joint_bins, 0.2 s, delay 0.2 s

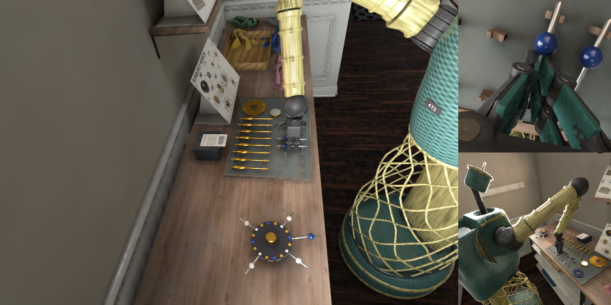R joints 124 30 13 128 -100 -28 104, 533 -263 31, 0 0 -100, -35 -94 0, 4. Torso joints 720. Camera 869 554 966, -4 -68 -73, -97 20 -13

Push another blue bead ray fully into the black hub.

139 130 129 132 143 124 117 0 129
